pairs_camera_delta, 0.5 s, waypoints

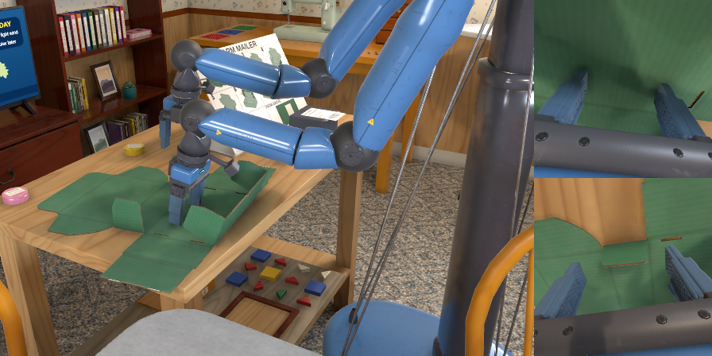R -202 -75 1312, -9 89 45, 93 23 -27, 94. L -181 70 1195, -19 86 48, -35 40 -85, 80. Base. Camera 1343, -1 -91 -42

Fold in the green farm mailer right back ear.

R: position x=-3 y=+30 z=+14 rotation rx=+0.0 ry=+0.1 rz=-0.2 | L: position x=-1 y=+13 z=+7 rotation rx=+0.1 ry=+0.9 rz=+0.0 grip=+1 | base forward=+0 left=+0 turn_left=+0.0
